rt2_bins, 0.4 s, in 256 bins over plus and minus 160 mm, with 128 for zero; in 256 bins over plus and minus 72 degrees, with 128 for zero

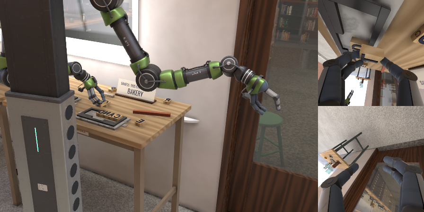R 91 -913 265, 4 -57 -82, 54 71 -46, 57, tips 0 -38 146, 12 37 146, -12 36 147. L 370 -44 78, -12 -59 -80, 99 -8 -9, 41, tips 0 30 145, 12 -32 147, -12 -25 146. Base. Camera -1246 -790 795, 89 23 -39, 26 -97 3

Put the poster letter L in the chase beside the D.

0 128 128 128 128 128 128 140 128 128 128 128 128 128 128 128 128 113 135 122 128 128 127 202 128 128 128 128 128 128 128 128 128 128 128 128
